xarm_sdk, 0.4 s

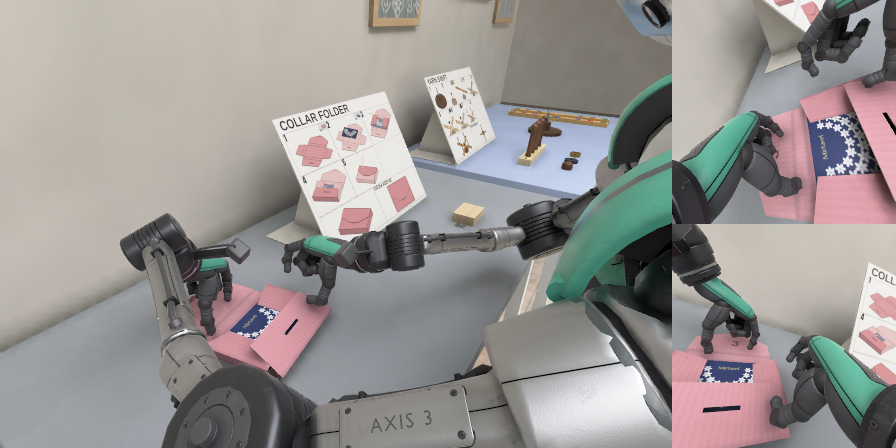R 531 13 864, 43 26 -86, 89 -24 38, 38, tips 15 10 113, 15 83 114, 6 44 74, -10 41 66, -22 39 60. L 618 117 835, -5 -3 -100, -52 85 0, 47, tips 14 -4 124, 15 -89 124, 6 -43 74, -10 -40 66, -22 -39 59. Base. Camera 134 456 1289, 51 -73 -46, -81 -58 1
right.set_servo_cartesian([530.6, 13.0, 864.4, 156.4, -19.8, 83.4])
right.set_gripper_position(340)
right.move_thumb(14.9, 9.9, 113.2)
right.move_index(14.8, 82.9, 114.2)
right.move_middle(6.0, 43.7, 74.4)
right.move_ring(-9.8, 40.6, 65.9)
right.move_little(-21.6, 39.3, 59.6)
left.set_servo_cartesian([618.4, 116.7, 834.7, 179.8, -3.5, -148.4])
left.set_gripper_position(417)
left.move_thumb(13.7, -4.2, 123.7)
left.move_index(14.7, -89.4, 124.1)
left.move_middle(5.9, -43.2, 74.0)
left.move_ring(-10.2, -40.1, 66.2)
left.move_little(-21.7, -38.7, 59.5)
base.move(0.0, 0.0, 0.0)

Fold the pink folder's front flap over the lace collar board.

right.set_servo_cartesian([530.9, 13.4, 863.3, 156.2, -19.7, 83.6])
right.set_gripper_position(333)
right.move_thumb(15.0, 10.0, 113.3)
right.move_index(14.8, 83.6, 115.0)
right.move_middle(6.0, 43.7, 74.3)
right.move_ring(-9.5, 40.4, 65.7)
right.move_little(-21.2, 39.5, 59.7)
left.set_servo_cartesian([618.6, 116.6, 829.4, 179.7, -3.4, -148.5])
left.set_gripper_position(415)
left.move_thumb(11.7, -4.9, 123.1)
left.move_index(14.8, -89.5, 124.1)
left.move_middle(5.9, -43.2, 73.9)
left.move_ring(-10.3, -40.3, 66.5)
left.move_little(-21.4, -38.7, 59.3)
base.move(0.0, 0.1, 0.0)
